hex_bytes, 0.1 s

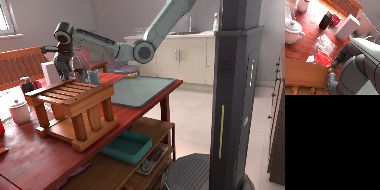R -417 259 956, -1 100 2, -57 -2 82, 4, tips 22 38 128, 24 72 131, 8 52 79, -13 49 71. Base. Camera 469, -3 36 93, 100 9 0

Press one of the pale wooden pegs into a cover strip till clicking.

800800800800800800EC380C7DC7FE80081C800800800800800800800800800800
